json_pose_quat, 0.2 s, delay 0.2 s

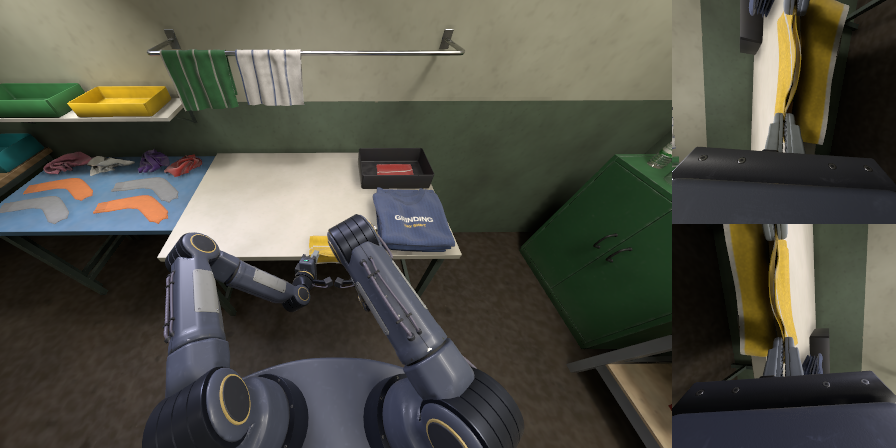R 565 -58 834, 92 24 -31, 31 1 95, 3. L 564 78 835, 93 -21 -30, -31 0 -95, 3. Base. Head 0 49. Camera 52 1 1604, 66 0 -75, 0 -100 0
{"right": {"position": [0.565, -0.058, 0.834], "rotation": [0.344, 0.517, 0.622, 0.478], "gripper": 0.003}, "left": {"position": [0.564, 0.078, 0.835], "rotation": [0.351, -0.527, 0.612, -0.473], "gripper": 0.003}, "base": [0.000, 0.000, 0.000], "head": [-0.001, 0.851]}

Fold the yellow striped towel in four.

{"right": {"position": [0.558, -0.059, 0.826], "rotation": [0.361, 0.503, 0.610, 0.494], "gripper": 0.004}, "left": {"position": [0.557, 0.078, 0.827], "rotation": [0.367, -0.515, 0.603, -0.487], "gripper": 0.004}, "head": [0.001, 0.851]}
